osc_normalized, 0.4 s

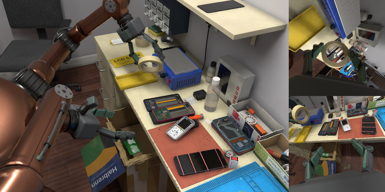R 485 261 105, 41 71 -58, 86 -50 0, 110. L 459 599 145, 60 -6 -79, 79 -3 61, 101. Camera 792 -261 722, -30 71 -64, 92 39 0

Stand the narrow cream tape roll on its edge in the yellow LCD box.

[0.000, 0.000, 0.000, 0.000, 0.000, 0.000, -0.60, -0.228, 0.112, -0.061, -0.333, 0.087, 0.268, -0.34]
